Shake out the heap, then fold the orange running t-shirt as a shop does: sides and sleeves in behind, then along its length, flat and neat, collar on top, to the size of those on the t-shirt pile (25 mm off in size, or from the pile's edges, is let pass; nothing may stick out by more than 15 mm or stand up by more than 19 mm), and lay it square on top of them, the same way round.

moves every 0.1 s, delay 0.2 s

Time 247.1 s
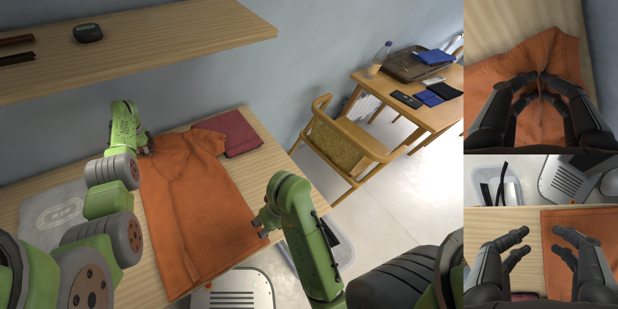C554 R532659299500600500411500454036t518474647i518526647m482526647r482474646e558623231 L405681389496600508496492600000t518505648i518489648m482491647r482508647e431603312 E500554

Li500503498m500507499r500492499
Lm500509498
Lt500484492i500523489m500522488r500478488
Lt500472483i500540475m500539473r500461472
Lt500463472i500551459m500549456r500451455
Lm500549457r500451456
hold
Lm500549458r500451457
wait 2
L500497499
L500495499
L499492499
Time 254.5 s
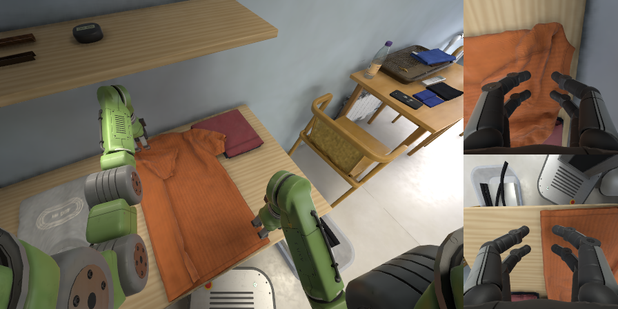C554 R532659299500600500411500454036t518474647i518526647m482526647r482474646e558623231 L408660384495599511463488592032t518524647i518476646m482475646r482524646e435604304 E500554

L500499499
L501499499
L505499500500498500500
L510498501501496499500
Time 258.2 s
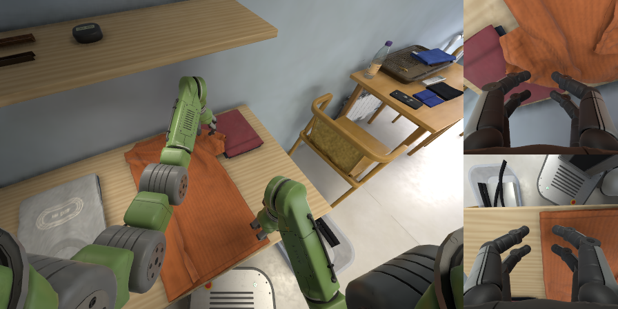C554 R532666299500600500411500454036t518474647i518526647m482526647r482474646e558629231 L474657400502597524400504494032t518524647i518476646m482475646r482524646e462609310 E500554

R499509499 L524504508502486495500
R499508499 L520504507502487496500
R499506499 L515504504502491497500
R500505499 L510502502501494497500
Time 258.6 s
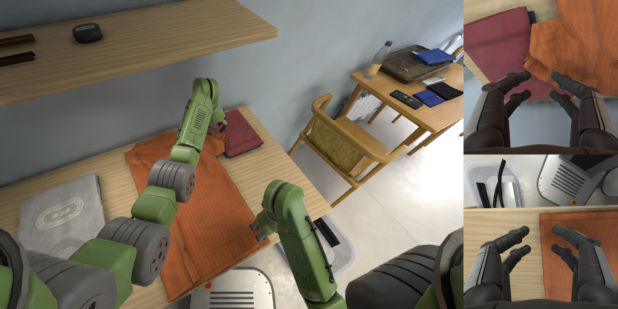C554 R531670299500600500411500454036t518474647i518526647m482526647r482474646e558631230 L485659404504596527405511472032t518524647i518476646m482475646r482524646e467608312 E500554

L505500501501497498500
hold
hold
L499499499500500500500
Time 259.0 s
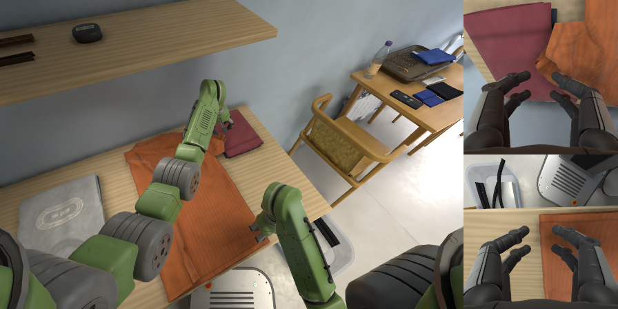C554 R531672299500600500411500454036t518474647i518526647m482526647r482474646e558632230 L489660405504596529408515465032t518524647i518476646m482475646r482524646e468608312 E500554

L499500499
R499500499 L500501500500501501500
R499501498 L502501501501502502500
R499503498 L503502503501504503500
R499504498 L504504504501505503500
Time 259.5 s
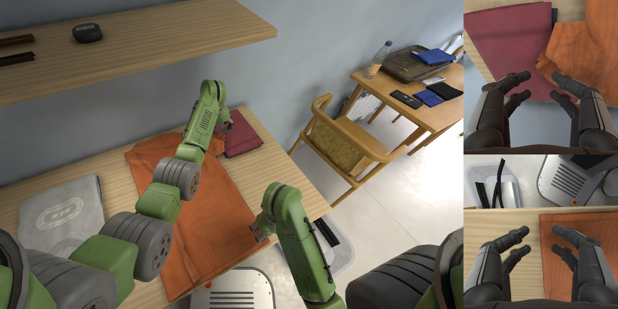C554 R531672299500600500411500454036t518474647i518526647m482526647r482474646e559632230 L489661406504596529407514466032t518524647i518476646m482475646r482524646e468608313 E500554

R498505498 L504505504502506504500
R498506499 L504506504502507505500
R498507498 L504507504502508505500
R499506498 L504507503502508505500
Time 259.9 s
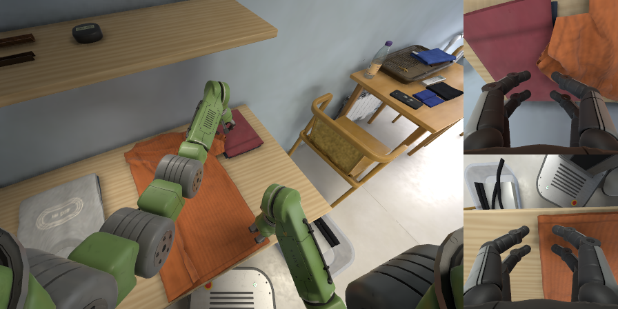C554 R531674298500600500411500454036t518474647i518526647m482526647r482474646e559633230 L491663408501595531404509473032t518524647i518476646m482475646r482524646e470607314 E500554

R499506498 L503507502502507505500
R499506499 L502507501502507505500
R499507499 L500509499501505504500
R500507499 L499508499501502502500
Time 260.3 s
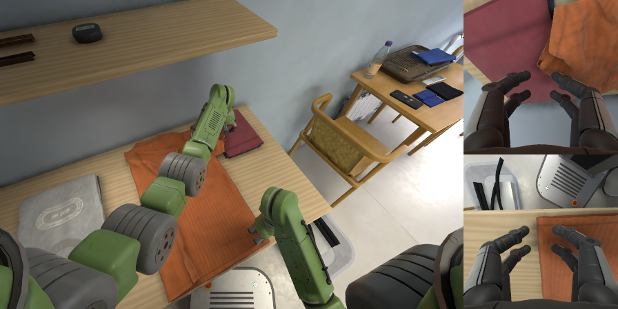C554 R530677298500600500411500454036t518474647i518526647m482526647r482474646e559634229 L492666409497594533401503484032t518524647i518476646m482475646r482524646e472606315 E500554

R500507499 L499508499e500498500
R499507500 L500509499
R499507499 L500508499
R500506499 L500507499
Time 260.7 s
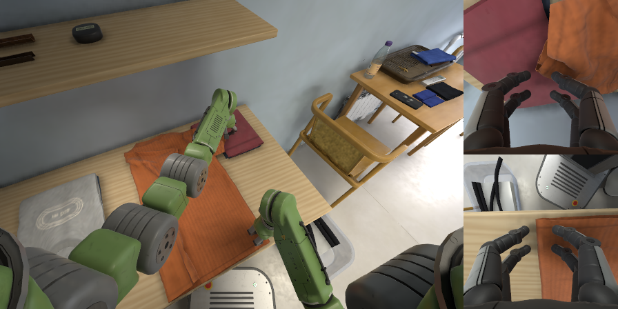C554 R530680298500600500411500454036t518474647i518526647m482526647r482474646e559636229 L492671410496594534401500488032t518524647i518476646m482475646r482524646e472607315 E500554

R500504499 L499505499
R500503499 L499504499
hold
hold
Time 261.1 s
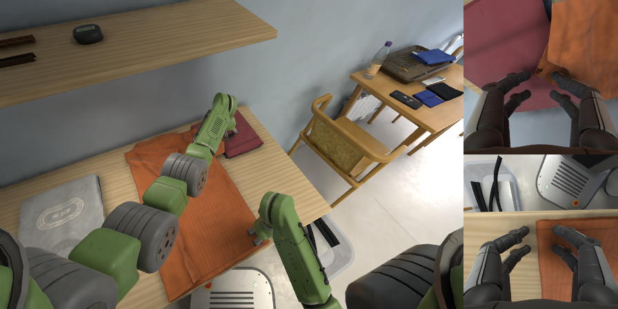C554 R530683298500600500411500454036t518474647i518526647m482526647r482474646e560636228 L492674410496594534401500488032t518524647i518476646m482475646r482524646e472607315 E500554

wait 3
L499500499
hold
hold
L499499499
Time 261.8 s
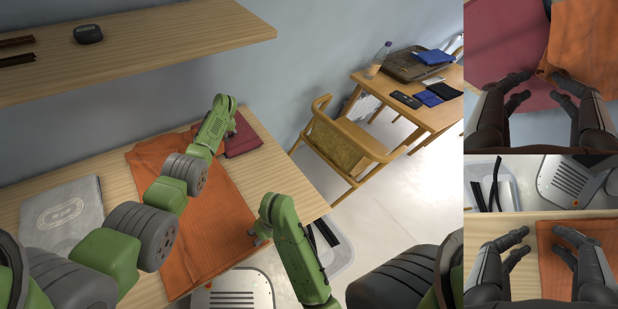C554 R530683298500600500411500454036t518474647i518526647m482526647r482474646e560636228 L492674410496594534401500488032t518524647i518476646m482475646r482524646e472607315 E500554

hold
Rt500503500i500497500m500497500r500502500 Lt500497500i500502500m500502500r500498500
Rt500505500i500495500m500495500r500504500 Lt500495500i500504500m500504500r500496500
Rt500505500i500495500r500504500 Lt500495500i500504500
Rt500505500i500495500m500495500r500504500 Lt500495500i500504500m500504500r500496500
Rt500505500i500495500m500495500r500504500 Lt500495500i500504500m500504500r500496500
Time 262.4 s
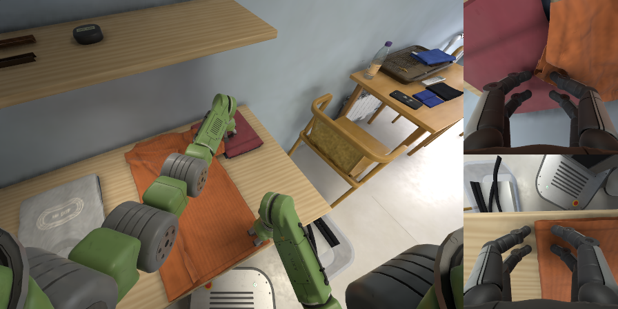C554 R530683298500600500411500454028t518479647i518523647m482523647r482477646e560636228 L492674410496594534401500488025t518520647i518479646m482478646r482522646e472607315 E500554

Rt500505500i500495500m500495500r500504500 Lt500495500i500504500r500496500
Rt500505500i500495500m500495500r500504500 Lt500495500i500504500m500504500r500496500
Rt500505500i500495500m500495500r500504500 Lt500495500i500504500m500504500r500496500
Rt500505500i500495500m500495500r500504500 Lt500495500i500504500r500496500
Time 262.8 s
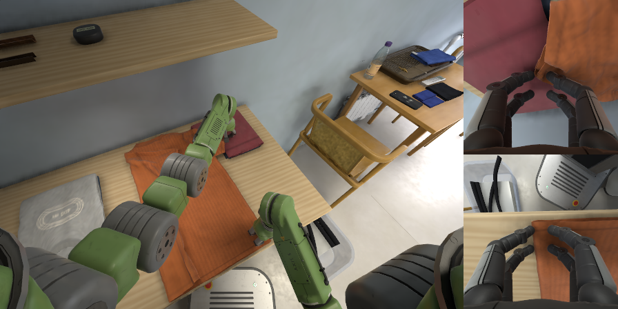C554 R530683298500600500411500454017t518485647i518518647m482518647r482481646e560636228 L492674410496594534401500488015t518514647i518483646m482482646r482517646e472607315 E500554

Rt500505500i500495500m500495500r500504500 Lt500495500i500504500m500504500r500496500
Rt500505500i500495500m500494500r500504500 Lt500495500i500504500m500504500r500496500
Rt500505500i500494500m500494500r500504500 Lt500495500i500505500r500496500
Rt500505500i500494500m500494500r500505500 Lt500495500i500505500m500504500r500496500
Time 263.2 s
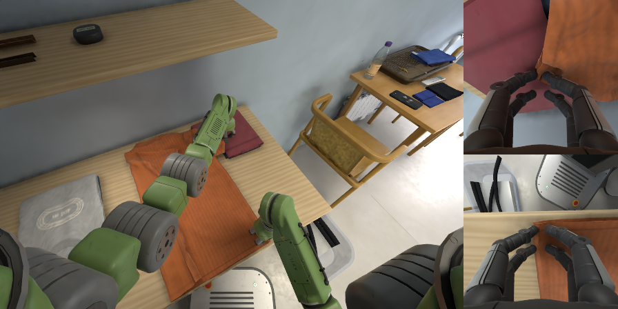C554 R530683298500600500411500454007t518491647i518513647m482513647r482485646e560636228 L492674410496594534401500488005t518508647i518488646m482487646r482513646e472607315 E500554

R499501499t500505499i500494499m500493499r500505500 Lt500494500i500505500m500504501r500496501
Rt500506499i500493499m500493499r500505500 Lt500493499i500506499r500496500
R500501499t500506499i500493499m500493499r500505500 Lt500496499i500507499m500504500r500495500
Rt500501499i500498499m500494499r500506499 Li500503499m500506500r500494500
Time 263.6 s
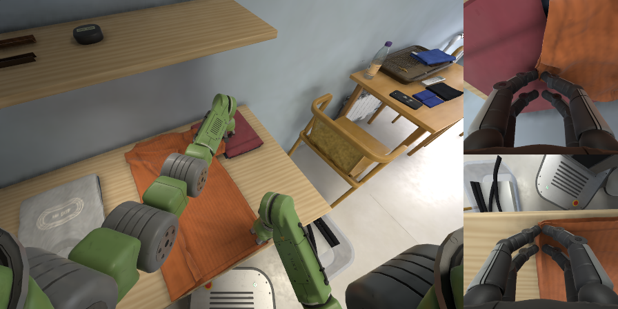C554 R530683298500600500411500454000t518494647i518510648m482507647r482489647e560636229 L492674410496594534401500488001t518506648i518488648m482491647r482508647e472607315 E500554

Rm500493499r500507499 Lt500498498m500506500r500495500
Rr500508499 Lt500497498m500506499r500494499
Rt500509496i500487494m500487494r500512494 Lt500495498i500506498m500504498r500496498
Rt500522488i500468482m500469480r500531481 Lt500482491i500524488m500522487r500478487
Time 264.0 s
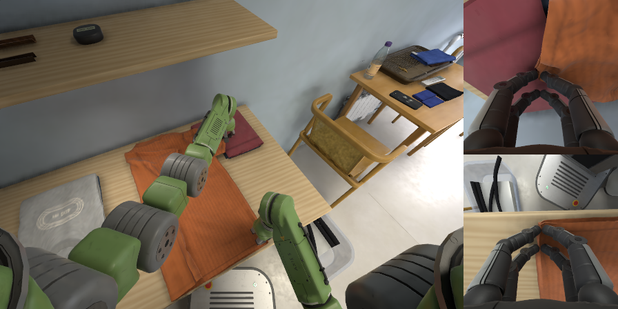C554 R530683298500600501411500454000t518494647i518510647m482506649r482490649e560636229 L492674410496594534401500488001t518506648i518489648m482493648r482506648e472607315 E500554

Rt500533478i500455466m500455463r500545464 Lt500470481i500540473m500538472r500462472
Rt500536474i500451460m500453457r500548459 Lt500463472i500550459m500547459r500454459
Rm500453458 Lm500546460
Rr500548460 Li500549460
Lm500545461
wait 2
R500500499 L499498500
R499499499 L498496501
R499498498 L496493503
R499497498 L495491505500499499500
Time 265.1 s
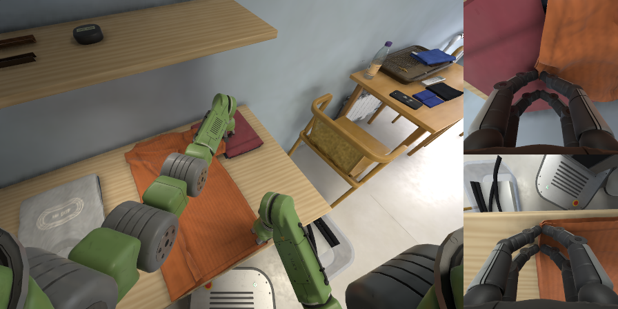C554 R530683298500600500411500454000t518495647i518510647m482506647r482490647e560636228 L492674410496594534401500488000t518504647i518489647m482495646r482504646e472607315 E500554

R498496498 L494489506500498499500
R498495498 L493489506
R498494498 L493488506501499500500
R499494498 L493488506500498499500
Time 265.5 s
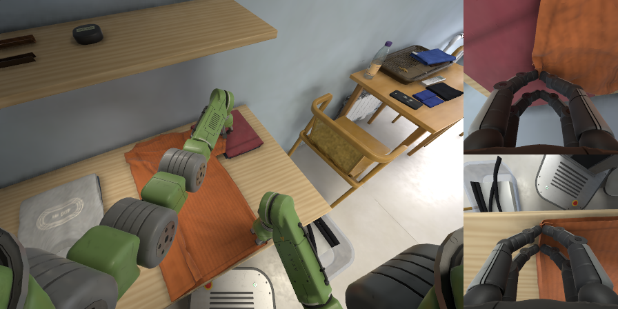C554 R530681298500600500411500454000t518495647i518510647m482506647r482490647e560636228 L489670413496594534401501486000t518504647i518489647m482495646r482504646e471604317 E500554

R499495498 L493489506
R498496499 L494490506500499500500
R498497499 L496493503
R499497499 L497494502501499500500
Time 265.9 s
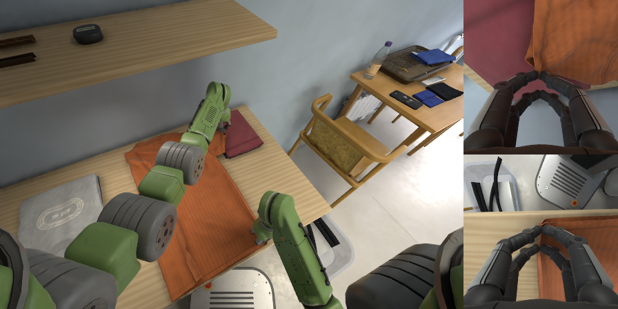C554 R529679297500600500411500454000t518495647i518510647m482506647r482490647e560635229 L487666416496594534401502484000t518504647i518489647m482495646r482504646e470600320 E500554

hold
hold
hold
hold
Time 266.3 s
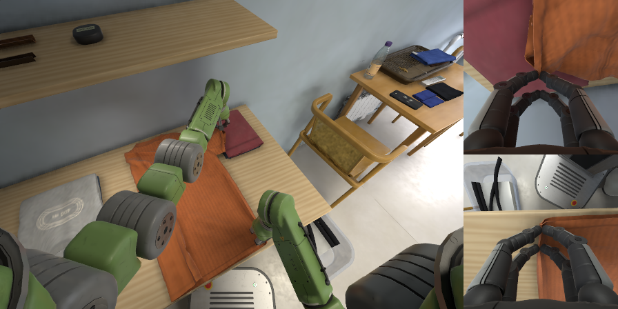C554 R529679297500600500411500454000t518495647i518510647m482506647r482490647e560635229 L486665417496594534401502483000t518504647i518489647m482495646r482504646e470599320 E500554

R500500499
hold
R499499499 L497496499
R498497498 L494493499
R497495498 L491488498500499499500
R496493497 L487485497500498499500
R495492497 L483481497500497499500
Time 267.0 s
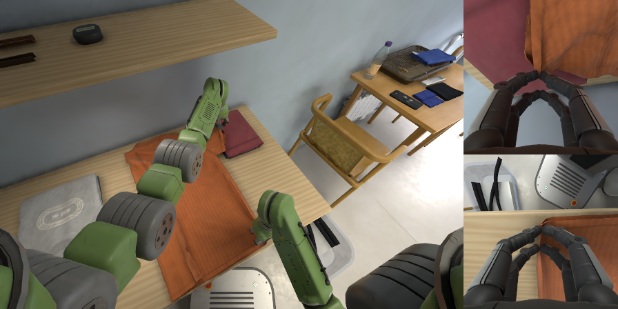C554 R528678297500600500411500454000t518495647i518510647m482506647r482490647e560635229 L484662416496594534402502483000t518504647i518489647m482495646r482504646e469600320 E500554

R495491496 L481481495500497499500
R494492496 L480482494500497499500
R494493496 L479485494500497499500
R493495496 L479488493500498499500
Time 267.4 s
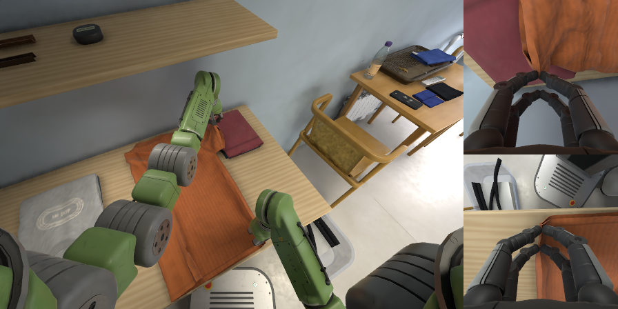C554 R527674296500600500411500454000t518495647i518510647m482506647r482490647e561634230 L477654415496594534402504478000t518504647i518489647m482495646r482504646e465602318 E500554

R492496495 L479491491500498498500
R492496494 L477493489500498498500
R491496494 L476493488500498498500
R491496495 L476494488500498498500
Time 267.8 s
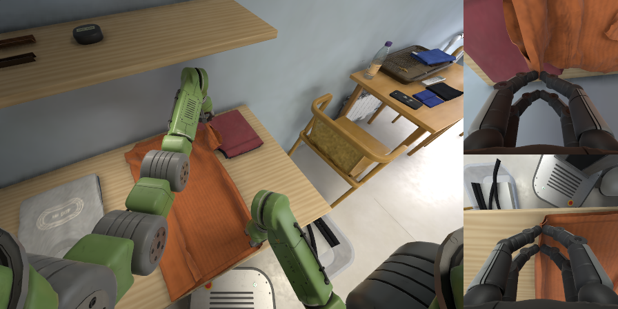C554 R523672294500600500411500454000t518495647i518510647m482506647r482490647e562633231 L468651412497594534403506475000t518504647i518489647m482495646r482504646e460605314 E500554

R490497494 L476495487499498498500
R490497494 L475495486499498498500
R491498494 L474496486500498497500
R491498494e501496503 L475497486500498497500e492506494
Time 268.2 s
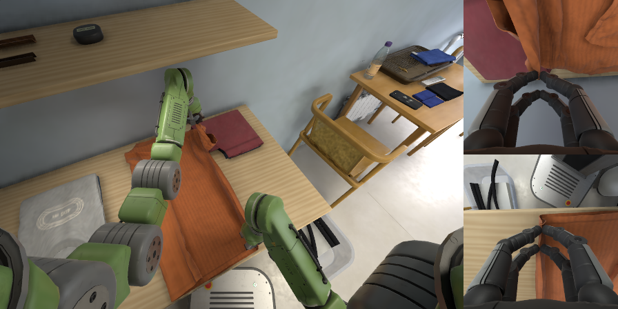C554 R519671292500600500411500454000t518495647i518510647m482506647r482490647e563633233 L457648407499594534404509473000t518504647i518489647m482495646r482504646e455608310 E500554

R490498494 L476497487500498498500
R491499495 L476499487500498497500
R492501495 L476501486500498497500
R492501495 L476502486500499496500
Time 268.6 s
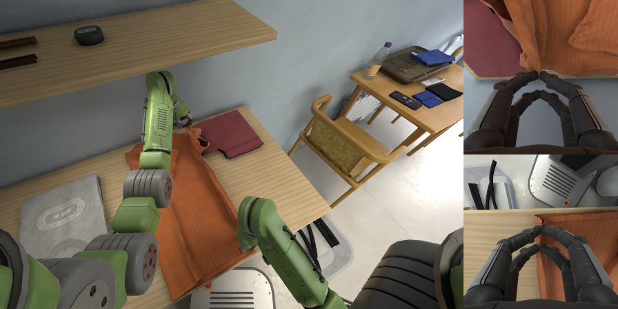C554 R516671290500600500411500454000t518495647i518510647m482506647r482490647e564633235 L447648401503594534406514470000t518504647i518489647m482495646r482504646e449612306 E500554

R492501494 L476503486500499496500
R492501494 L476504486500499496500
R492502495 L476506486500499496500
R493503495 L476507486500499496500
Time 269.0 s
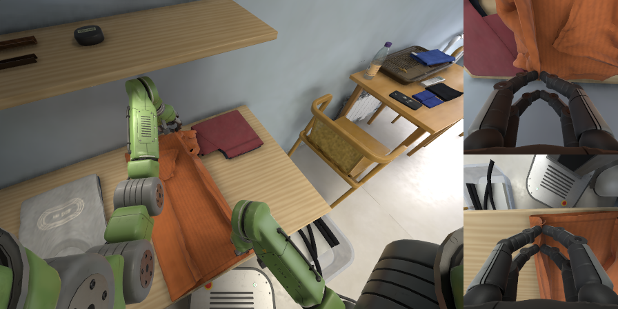C554 R512672288500600500411500454000t518495647i518510647m482506647r482490647e564634236 L437650396507593535407519468000t518504647i518489647m482495646r482504646e444615302 E500554

R493503495 L477508487499498496500
R493503495 L479509487499498496500
R493503496 L480509487500499495500
R494503496 L480510488500499495500
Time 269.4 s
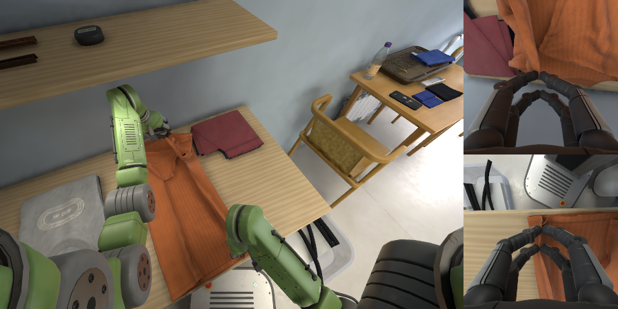C554 R509673286500600500411500454000t518495647i518510647m482506647r482490647e564635238 L427654390513593534409525466000t518504647i518489647m482495646r482504646e439618298 E500554

R494504495 L481512488499499495500
R494505495 L483515488499500495500
R495506496 L484517489500500495500
R496507496 L485518490500499495500
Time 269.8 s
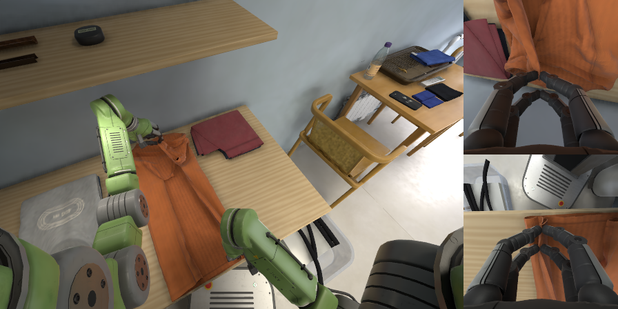C554 R506675285500600500411500454000t518495647i518510647m482506647r482490647e564636239 L419659386519592534412531465000t518504647i518489647m482495646r482504646e435620295 E500554

R496506497 L487517492499499496500
R497504497 L491514494499500497500
R498503498 L494510495500500498500
Le498507499
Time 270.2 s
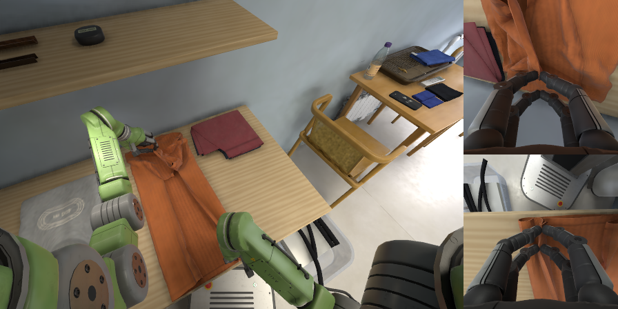C554 R504678284500600500411500454000t518495647i518510647m482506647r482490647e564637240 L414666383525591533414537464000t518504647i518489647m482495646r482504646e431622293 E500554

Re501494499 L500501498e500507500
R501500499 L501499499500500500500e499503502
Le499499502
L501500499
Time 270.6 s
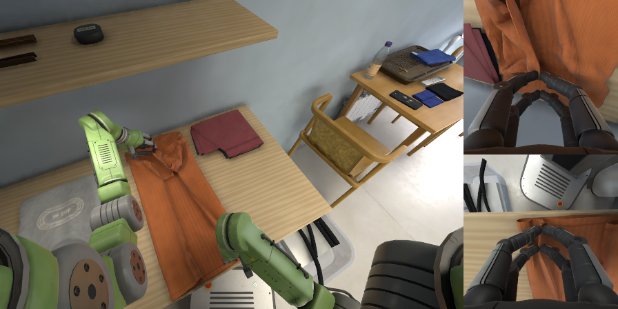C554 R504678284500600500411500454000t518495647i518510647m482506647r482490647e564636240 L413668382526591533414538464000t518504647i518489647m482495646r482504646e431624293 E500554

hold
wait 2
L502498499
hold
hold
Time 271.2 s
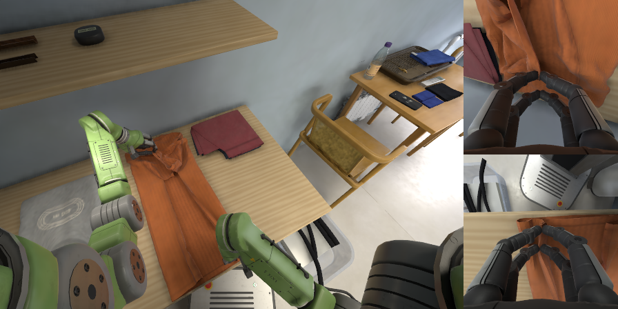C554 R504678284500600500411500454000t518495647i518510647m482506647r482490647e564636240 L413668382526591533414538464000t518504647i518489647m482495646r482504646e431624293 E500554

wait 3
L499499498
R500500499 L498500497
R500501498 L497501496
R500501498 L496502495
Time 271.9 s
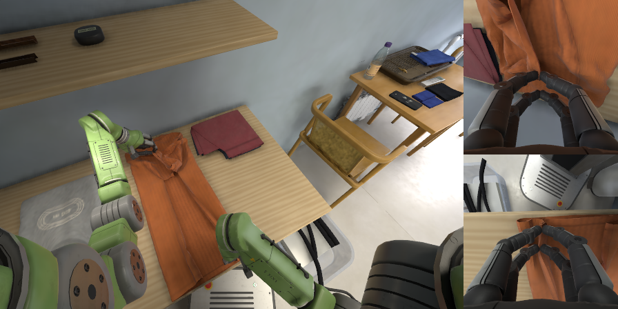C554 R504678284500600500411500454000t518495647i518510647m482506647r482490647e564636240 L413668381526591533414538464000t518504647i518489647m482495646r482504646e431624293 E500554

R499501498 L494502493
R499502499 L494503493
R499502499 L494504493
R499502498 L495504494
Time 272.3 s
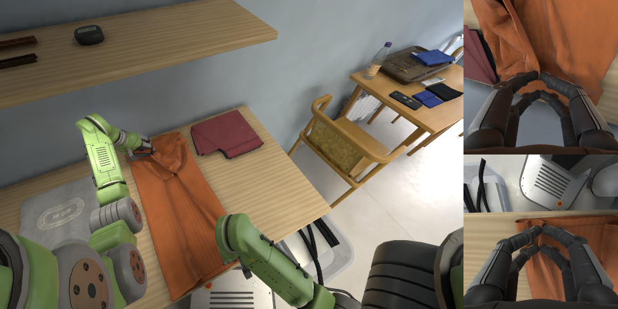C554 R503679283500600500411500454000t518495647i518510647m482506647r482490647e564637240 L411669379526591533415538464000t518504647i518489647m482495646r482504646e430625291 E500554

R499502498 L495504494
R499502498 L495505494e498505497
R499502499 L496506494e498507497
R499502499e500498500 L496506494e499507498
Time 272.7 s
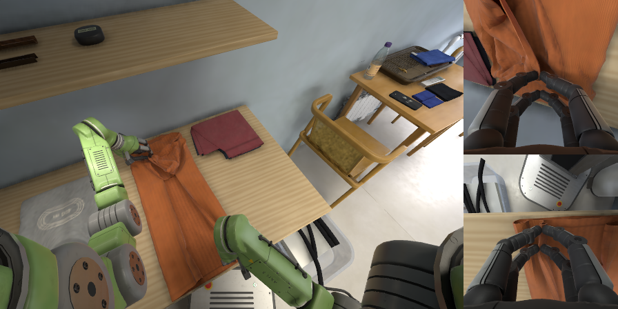C554 R503680283500600500411500454000t518495647i518510647m482506647r482490647e564637240 L408671377526591533415538464000t518504647i518489647m482495646r482504646e429626290 E500554

R500502498e500496500 L497505495e499506498
R500502498e501497499 L497505496e499506499
L498504497
L499502498
